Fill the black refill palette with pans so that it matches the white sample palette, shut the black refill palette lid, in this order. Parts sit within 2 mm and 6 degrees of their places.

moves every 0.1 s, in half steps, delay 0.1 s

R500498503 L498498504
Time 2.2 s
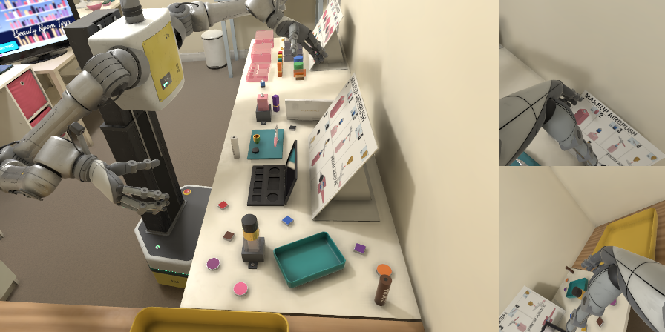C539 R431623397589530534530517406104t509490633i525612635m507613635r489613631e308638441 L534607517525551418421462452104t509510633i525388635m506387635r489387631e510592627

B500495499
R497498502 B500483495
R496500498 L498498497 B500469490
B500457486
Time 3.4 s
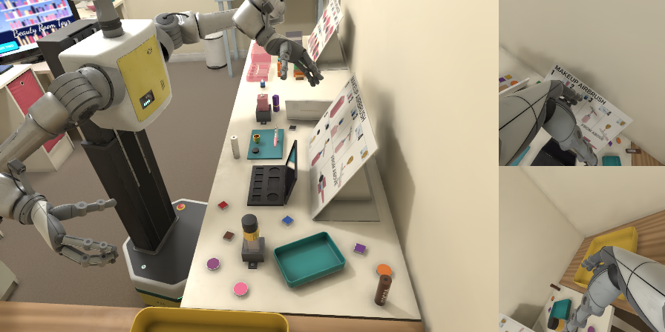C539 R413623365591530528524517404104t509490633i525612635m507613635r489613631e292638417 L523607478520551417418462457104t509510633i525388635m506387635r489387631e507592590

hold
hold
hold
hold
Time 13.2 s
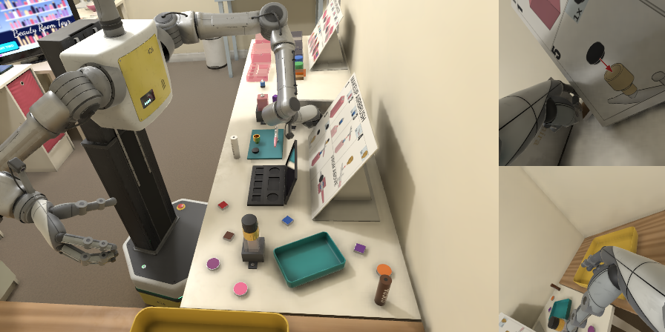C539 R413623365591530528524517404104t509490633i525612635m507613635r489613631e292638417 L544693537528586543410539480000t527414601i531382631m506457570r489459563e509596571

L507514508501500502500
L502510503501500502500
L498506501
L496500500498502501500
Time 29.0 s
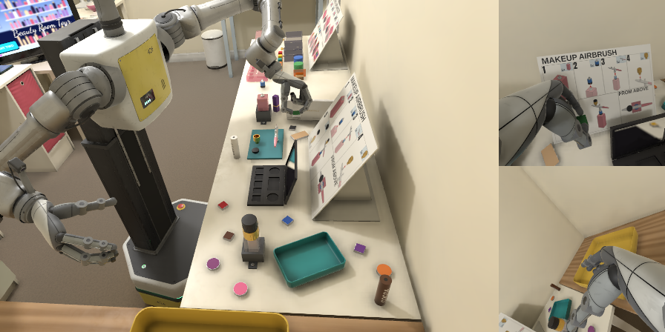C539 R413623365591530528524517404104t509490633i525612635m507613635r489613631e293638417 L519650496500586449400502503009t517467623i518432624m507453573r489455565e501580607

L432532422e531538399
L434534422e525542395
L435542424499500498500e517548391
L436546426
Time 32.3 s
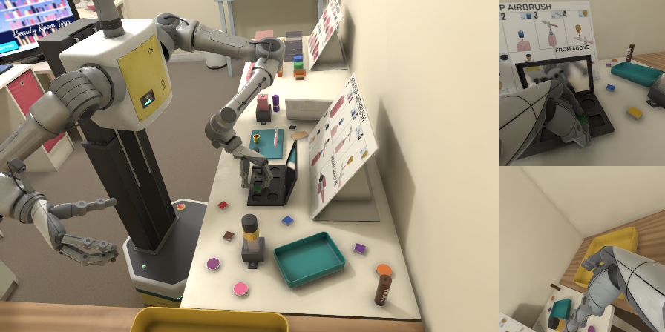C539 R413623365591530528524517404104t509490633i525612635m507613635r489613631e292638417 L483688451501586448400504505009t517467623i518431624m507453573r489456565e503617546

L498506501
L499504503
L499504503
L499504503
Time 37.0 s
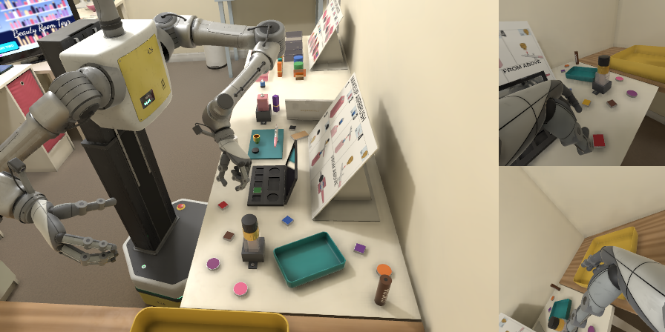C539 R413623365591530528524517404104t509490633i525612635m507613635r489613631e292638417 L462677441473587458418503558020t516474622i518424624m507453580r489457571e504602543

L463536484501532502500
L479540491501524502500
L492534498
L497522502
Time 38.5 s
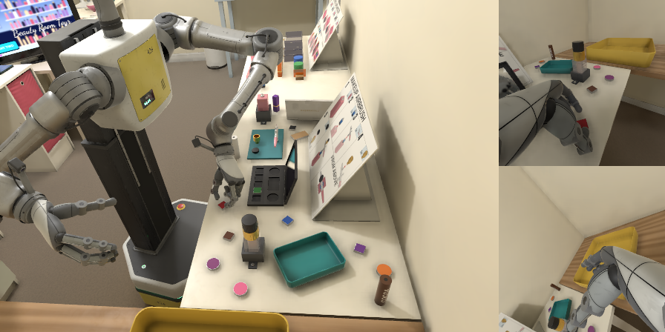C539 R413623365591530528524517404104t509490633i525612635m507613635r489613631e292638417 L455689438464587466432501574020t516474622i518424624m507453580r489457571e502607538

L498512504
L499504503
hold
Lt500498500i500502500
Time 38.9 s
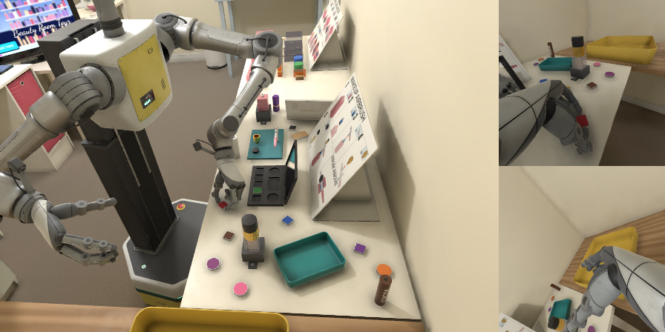C539 R413623365591530528524517404104t509490633i525612635m507613635r489613631e292638417 L455692438464587466432501574020t516474622i518424624m507453580r489457571e502610538

Lt501495500i500505500
Li500505500
Lt501495500i501505500
Lt501495500i501505500
Lt501495500i501505500
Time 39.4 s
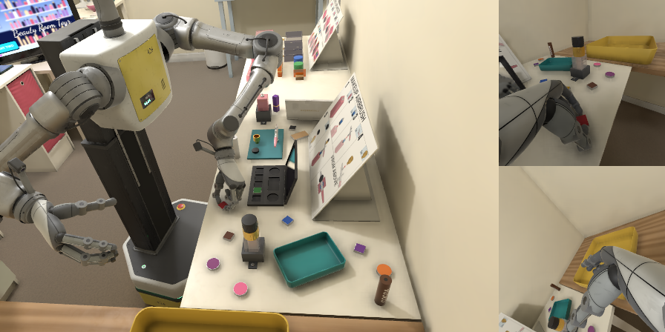C539 R413623365591530528524517404104t509490633i525612635m507613635r489613631e292638417 L455692438464587465432501574012t516469622i518429624m507453580r489457571e502610538

Lt500500501i500503500
Lt500498499i500503498m500500499r500500499
Lt500497499i500503498m500500497r500500497
L499496503t500495498i500504498m500500496
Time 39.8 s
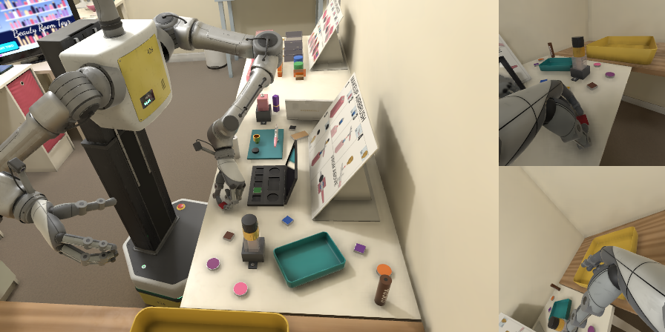C539 R413623365591530528524517404104t509490633i525612635m507613635r489613631e292638417 L455691438464587465432501574009t517468623i518432624m507453580r489457571e502610538

L499490503r500500497
L498480501m500500497r500500497
L497474502m500500497r500499497
L498474504
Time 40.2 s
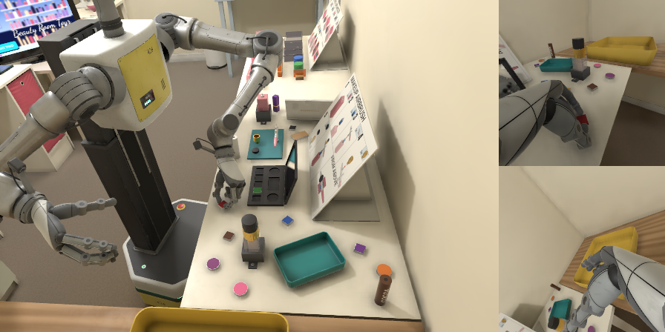C539 R413623365591530528524517404104t509490633i525612635m507613635r489613631e292638417 L455690438464587465432501574009t517467622i518432624m507453576r489457567e502608538

L499478503
L498486501
L498494501
hold
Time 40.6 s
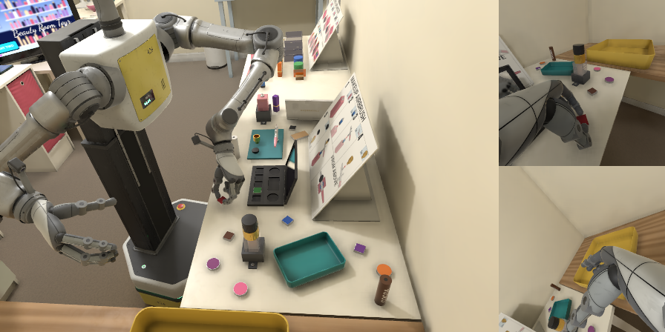C539 R413623365591530528524517404104t509490633i525612635m507613635r489613631e292638417 L455685438464587465432501574009t517467622i518432624m507453574r489456565e502605538

hold
L499488503
L502476503500498500500
L510464506500488500500
L521458509500476500500e504484507
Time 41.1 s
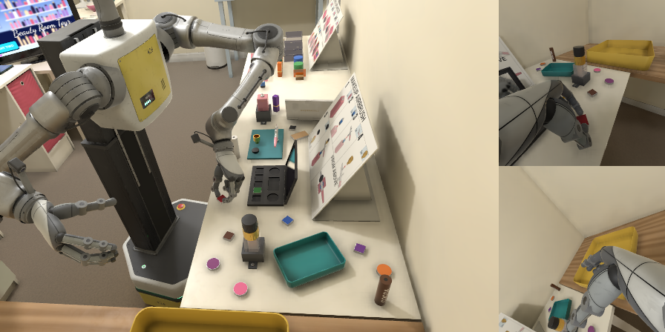C539 R413623365591530528524517404104t509490633i525612635m507613635r489613631e292638417 L456683438464587465432501573009t517467622i518432624m507453574r489456565e503603539

L536464509500468500500e505488509
L545476511500464500500e501500506
L553488511499462498500e501508506
L555494512499460498500
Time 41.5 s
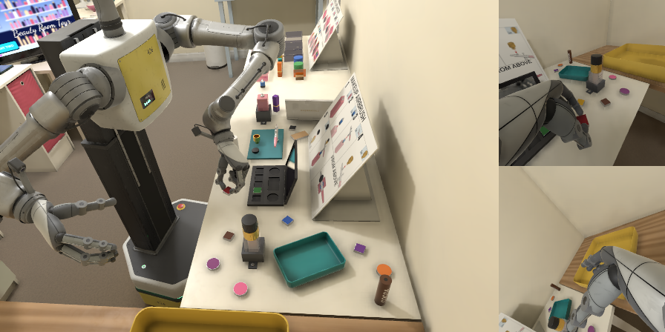C539 R413623365591530528524517404104t509490633i525612635m507613635r489613631e292638417 L463676440472587459418501557009t517467622i518432624m507453574r489456565e504601541

L555502512500460500500t500495499
L553510511500460500500t500495499i501505499m500499499r500499499
L548522511499460498500t500495499
L540532509501462497500t500495499m500499498
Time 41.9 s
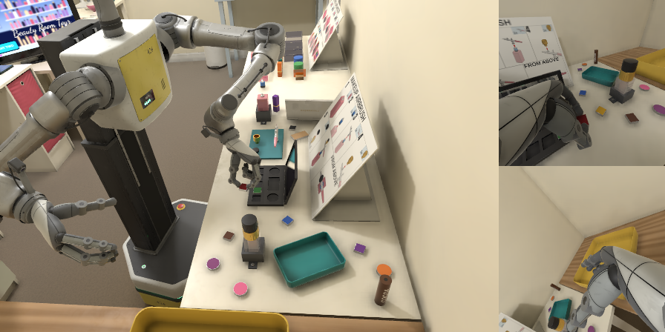C539 R413623365591530528524517404104t509490633i525612635m507613635r489613631e292638417 L475677442485586452405501531009t517467622i518432624m507453573r489456565e504605542

L526540506501468497500t500495498m500500499r500500499
L512544505499476498500
L504536502499486498500
L499522503t500496499
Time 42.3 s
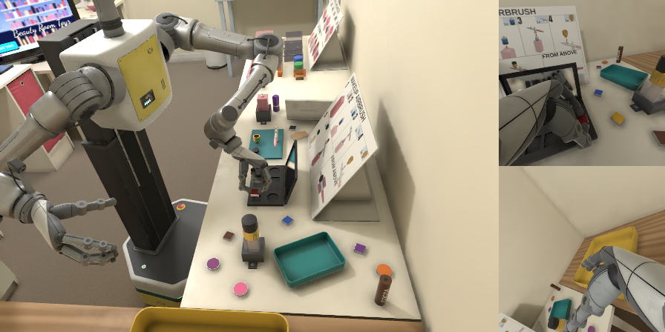C539 R413623365591530528524517404104t509490633i525612635m507613635r489613631e292638417 L482685442497586450400501509009t517467622i518432624m507452572r489455564e501613539

L499510503t500496499i501504498m500500501
Lt500496499r500500501
Lt500496499i500504498
Lt500496499
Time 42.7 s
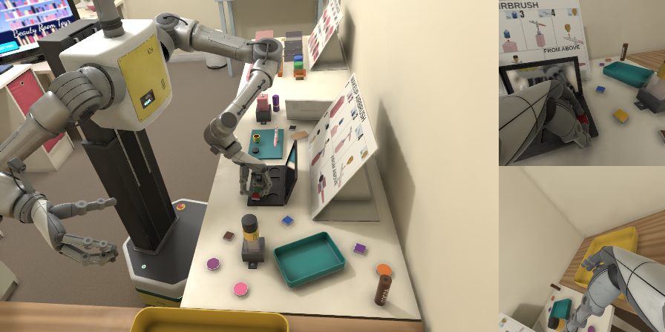C539 R413623365591530528524517404104t509490633i525612635m507613635r489613631e292638417 L482688443498586449400502507009t517467622i519432624m507452572r489455564e501615538

hold
hold
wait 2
L497502502500498500500
L497504502
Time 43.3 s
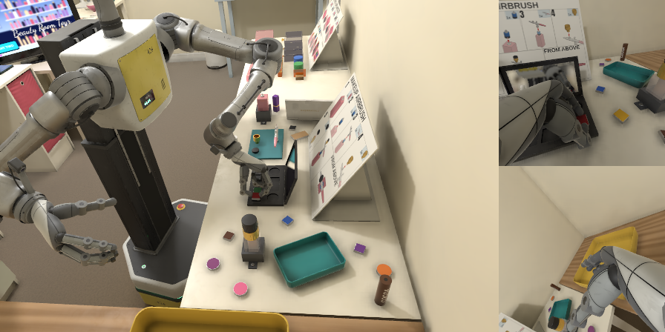C539 R413623365591530528524517404104t509490633i525612635m507613635r489613631e292638417 L482688443498586450400502507009t517467622i518432624m507452573r489455565e501615538

L499504503
L500504504
L499504503
L499504503
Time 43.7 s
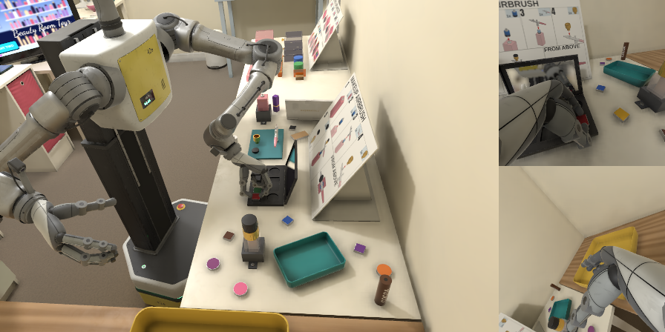C539 R413623365591530528524517404104t509490633i525612635m507613635r489613631e292638417 L482689443499586450400502506009t517467622i518432624m507452573r489455565e500616538

L499504503
L499504503
hold
hold
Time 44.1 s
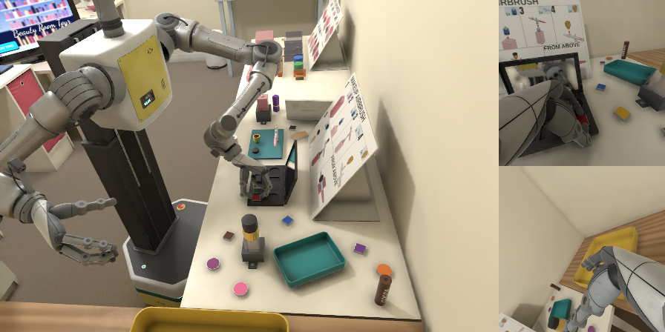C539 R413623365591530528524517404104t509490633i525612635m507613635r489613631e292638417 L482690443499586450400502506009t517467622i518432624m507452573r489455565e500617538

L498498501
hold
Lt500496499m500500501
L498498501t500496499
L498502501t500496499
L498504501t500496499
Lt500496499
Lt499496499
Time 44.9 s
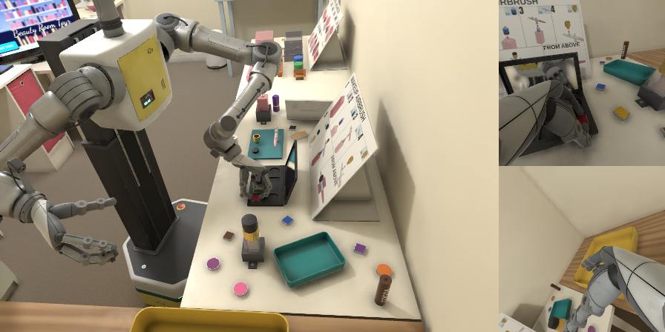C539 R413622365591530528524517404104t509490633i525612635m507613635r489613631e292638417 L482690442499586449400502506009t517467622i518432624m507452574r489455565e500617538

Lt499496499
Lt499496499
Lt500497499i501504499
Lt500499500i500501500
Lt500501500i500499500
hold
Lt500502500i500498500
hold
Lt499505500i499496500
Lt499505501i499495500
L499502503t499506501
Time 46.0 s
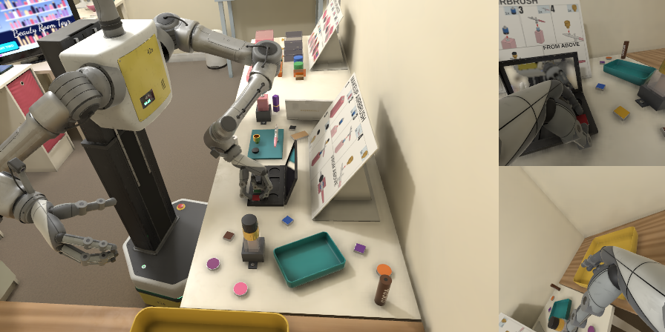C539 R413623365591530528524517404104t509490633i525612635m507613635r489613631e292638417 L482691442499586450400502506011t517468621i518430623m507452574r489455565e500617538

Li499496501
L499500503
L498492501t499504502
L498480501t499507502i499495501m500500501r500500501
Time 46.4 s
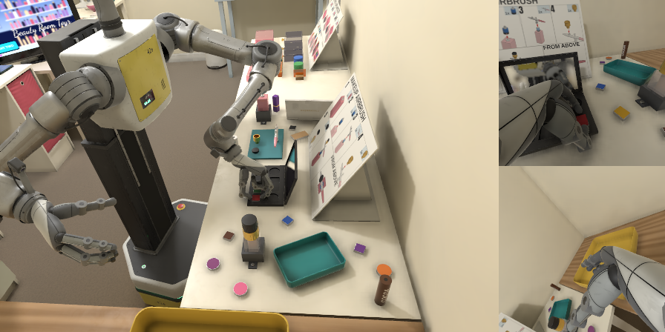C539 R413623365591530528524517404104t509490633i525612635m507613635r489613631e292638417 L482691442499586450400502506016t516471621i517426623m507452574r489455565e500617538

L494458494500506500500t499504501i499498500m500501504r500501504
L486440480500512500500t500500499i500500499m500501505r500501505
L471438454500518500500r500501505
L457450430500524500500m500500503
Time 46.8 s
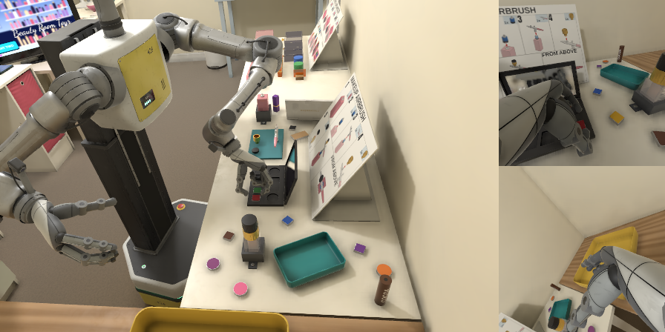C539 R413623365591530528524517404104t509490633i525612635m507613635r489613631e292638417 L481683440497586450401502510022t515476623i517423624m507453577r489456568e501612537

L448470414500524500500
L445486409500524500500
L445500409500526500500
L447514413498524501500
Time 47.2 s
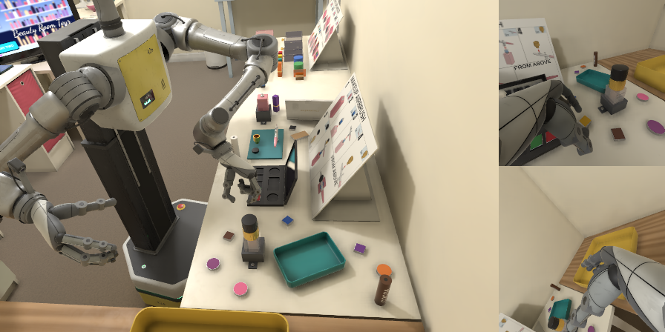C539 R413623365591530528524517404104t509490633i525612635m507613635r489613631e292638417 L471676423488587452404502527020t516475622i517424623m507453580r489456571e496607524

L456530433498520501500
L470542457498516501500
L487538482
L496528498
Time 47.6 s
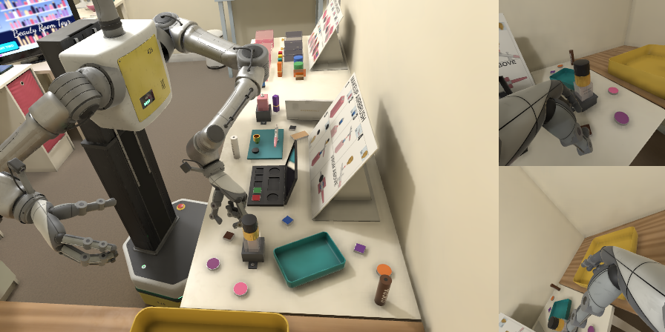C539 R413623365591530528524517404104t509490633i525612635m507613635r489613631e292638417 L461682408480587455409501541020t516475622i517424623m507453580r489456571e488611514

L499514503
hold
hold
hold
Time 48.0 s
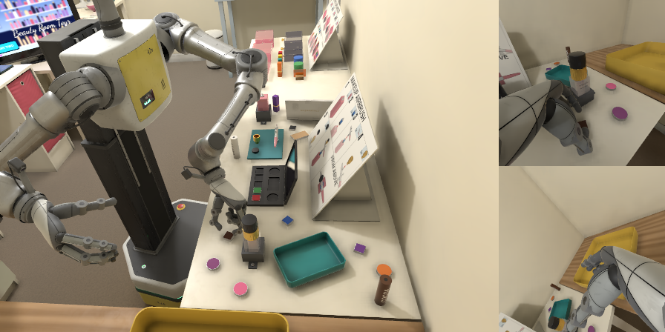C539 R413623365591530528524517404104t509490633i525612635m507613635r489613631e292638417 L461686407480587454409501542020t516475622i517424623m507453580r489456571e487613513

L499506503500502500500
L499512503
L499518503
L499520503
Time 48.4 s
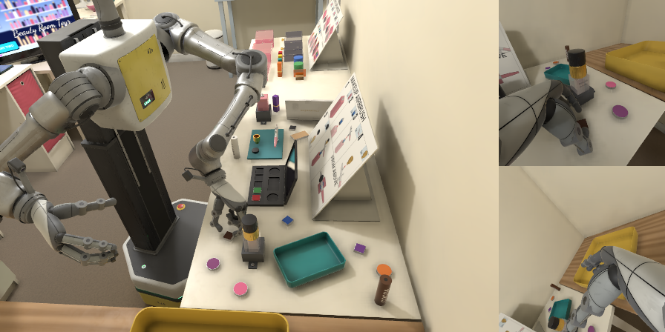C539 R413623365591530528524517404104t509490633i525612635m507613635r489613631e292638417 L461688407479587455410501543020t516475622i517424623m507453580r489456571e487614513

L499518503
L499510503
L499504503
hold
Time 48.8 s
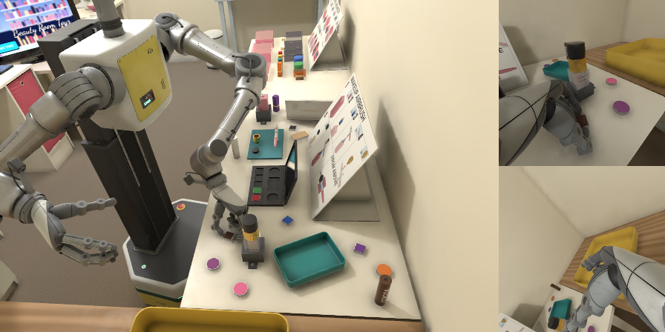C539 R413623365591530528524517404104t509490633i525612635m507613635r489613631e292638417 L461692407479587455410501543020t516475622i517424623m507453580r489456571e486617513

hold
Lt500499500i500501500
Lt501496500i501504500
hold
Lt501496500i501504500
Lt501496500i500504500
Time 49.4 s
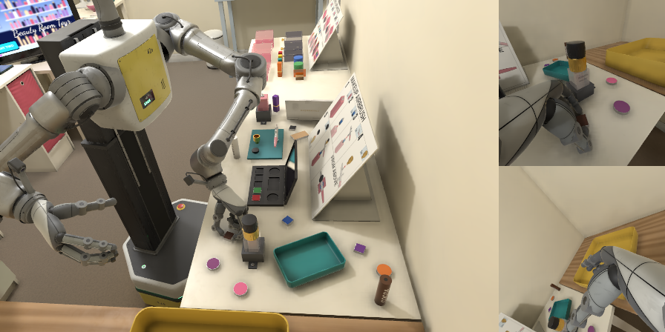C539 R413623365591530528524517404104t509490633i525612635m507613635r489613631e292638417 L461692407479587455410501543016t516472622i518427623m507453580r489456571e486617513

Lt501496500i500504500
Lt501496500i500504500
Lt500501500i500501500
L499498503t500498499i500502499m500500499r500500499
Lm500500497r500500497
Lt500497499i500502499
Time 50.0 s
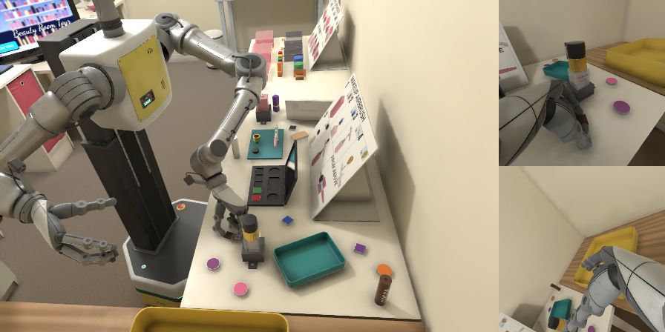C539 R413623365591530528524517404104t509490633i525612635m507613635r489613631e292638417 L461692407479587455410501543011t517469622i518431623m507453580r489456571e486617513

L499494503m500500497r500500497
L499488503t500498500m500500497r500499497
L499480503
L498474501m500500498
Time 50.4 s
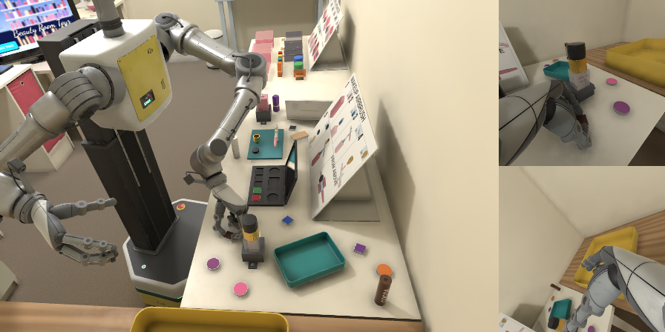C539 R413623365591530528524517404104t509490633i525612635m507613635r489613631e292638417 L461691407479587455410501543009t517468621i518431623m507453576r489456567e486616513

L498472501
L497478502i500502500
L498486504
L499494503t500498500
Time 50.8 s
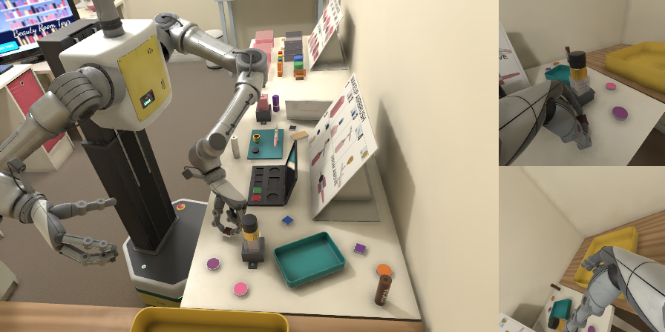C539 R413623365591530528524517404104t509490633i525612635m507613635r489613631e292638417 L461686407479587454410501543009t517467622i518431623m507453574r489455566e487613514

hold
Lt500497499i500503499
Lt500497499
L499490503t500497499
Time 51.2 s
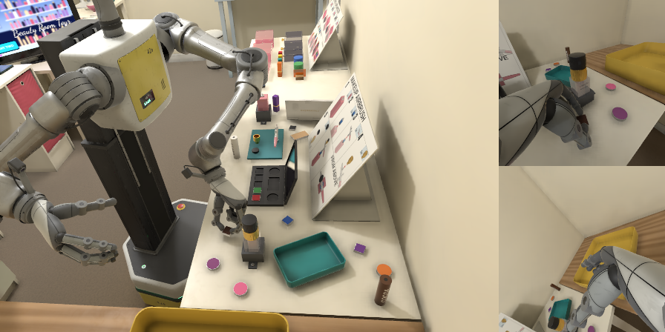C539 R413623365591530528524517404104t509490633i525612635m507613635r489613631e292638417 L461685407479587455410501543009t517467622i518432624m507453574r489455566e487613514

L500480504e504494502
L506466518500496500500e511488512
L512460537500492500500
L524464562500488500500
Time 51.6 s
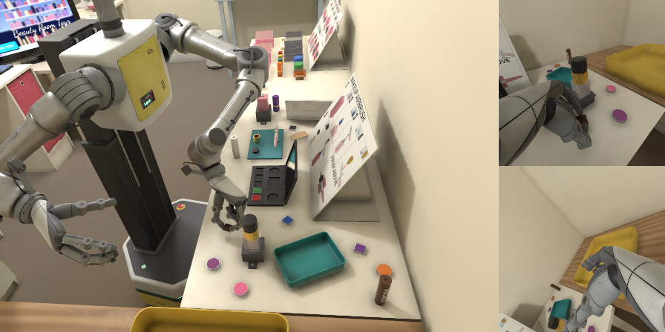C539 R413623365591530528524517404104t509490633i525612635m507613635r489613631e292638417 L462682408480587454409501542009t517467622i518432624m507453574r489455566e489611515

L534474582500484500500
L540482593500482500500
L541492594500482500500
L539498595502482499500m500499499r500500499
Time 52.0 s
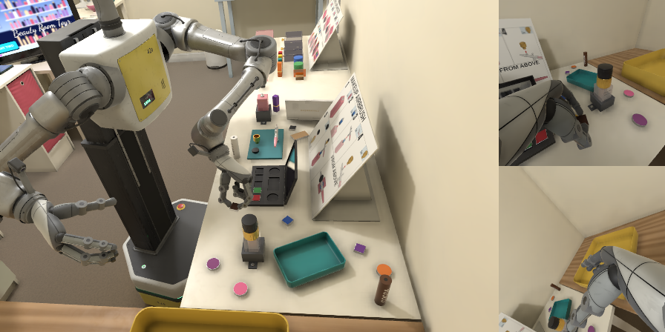C539 R413623365591530528524517404104t509490633i525612635m507613635r489613631e292638417 L469676424485586452405501532009t517467622i518432624m507453574r489455566e497607526

L539502595502482499500t500496499i501504498
L539506595503482501500t500496499m500499498
L539512595501482502500t500496499r500500499
L537524587500482500500t500496499
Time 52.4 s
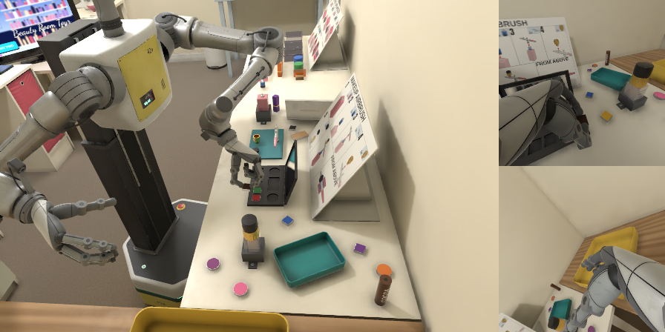C539 R413623365591529528524517404104t509490633i525612635m507613635r489613631e292638417 L477676443491587451402501519009t517467622i518432623m507452573r489455565e503606541

L531536574502482499500
L519542549502488499500
L508540526500492500500t500497499i500503499
L501532509t500497499
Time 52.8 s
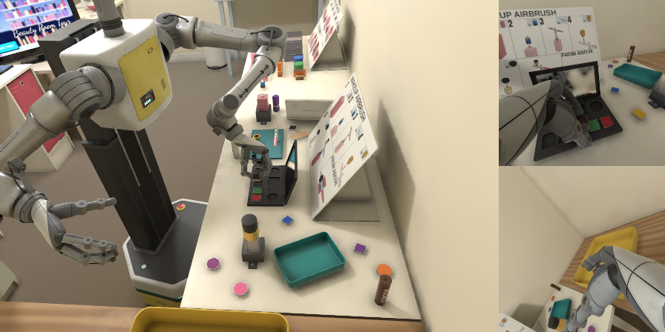C539 R413622365591530528524517404104t509490633i525612635m507613635r489613631e292638417 L484683458497587450400501508009t517467622i518432623m507452572r489455564e506610552

L499520503t500497499m500501501r500500501
L499508503502500499500t500497499
Lt500497499
hold
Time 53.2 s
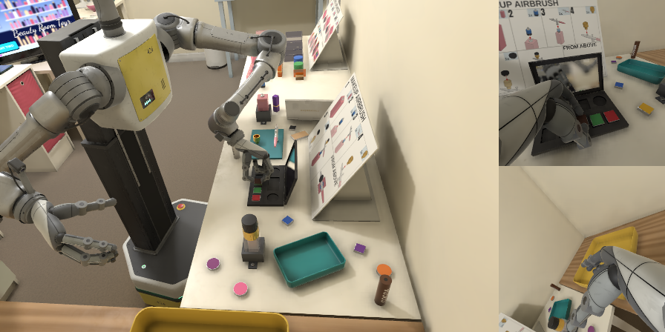C539 R413623365591530528524517404104t509490633i525612635m507613635r489613631e292638417 L484688459498587450400501506009t517467622i518432623m507453573r489455565e505614552

hold
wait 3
L498502501
L497504502
L497504502
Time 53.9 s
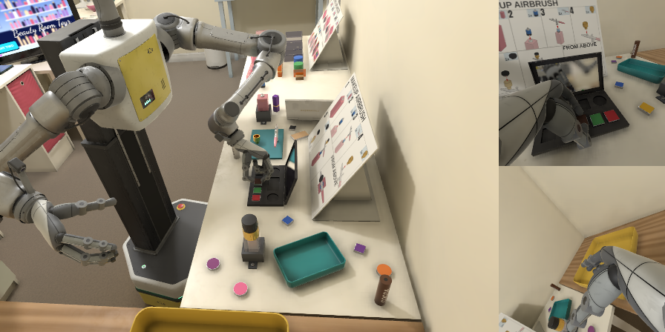C539 R413623365591530528524517404104t509490633i525612635m507613635r489613631e292638417 L484688459498587450400501506009t517467622i518432623m507453573r489455565e505614552

L499504503
L499504503
L499504503
L498504501
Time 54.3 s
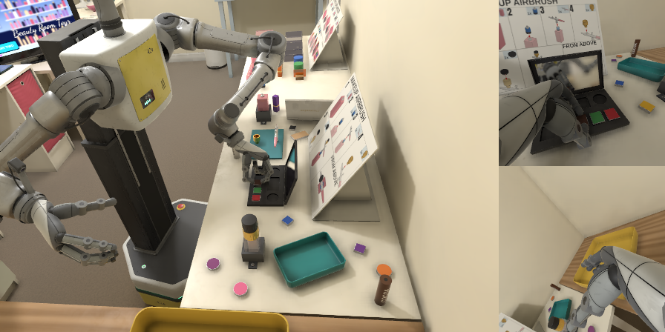C539 R413623365591530528524517404104t509490633i525612635m507613635r489613631e292638417 L484690459498587450400501506009t517467622i518432623m507453573r489455565e505615552

L498504501
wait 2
L499500503
Lt500498500i501502500
Lt500499500i500501500
Lt500501500i500499500
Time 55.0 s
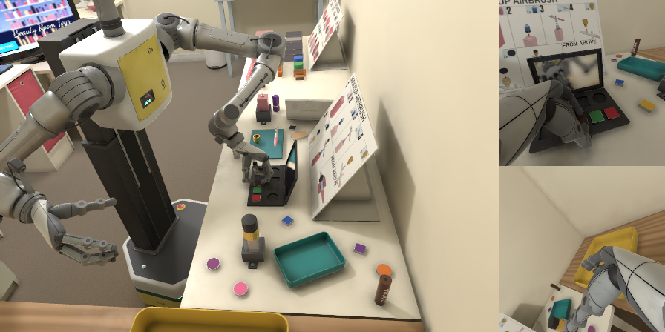C539 R413623365591530528524517404104t509490633i525612635m507613635r489613631e292638417 L484690459498587450400501506009t517467622i518432623m507453573r489455565e504615552

hold
Lt500502500i500498500
hold
Lt499504500i499497500
Lt499505501
Lt499505501
Lt499504501i500498500
